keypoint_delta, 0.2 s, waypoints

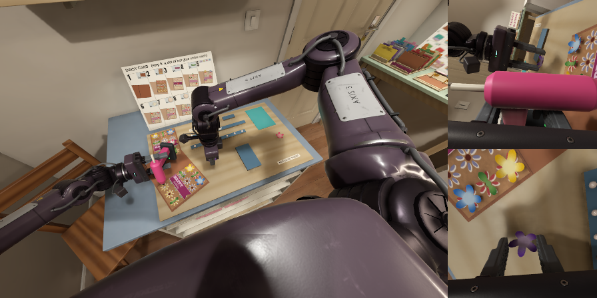R -51 541 330, 0 100 1, -20 -1 98, 38. L -216 486 284, 91 11 39, -4 98 -20, 48. Base. Head -23 55. Camera 599, 0 82 57, 100 0 0

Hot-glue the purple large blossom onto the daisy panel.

R500500500499500504501500495 L500484506500495500500504499 B500500500
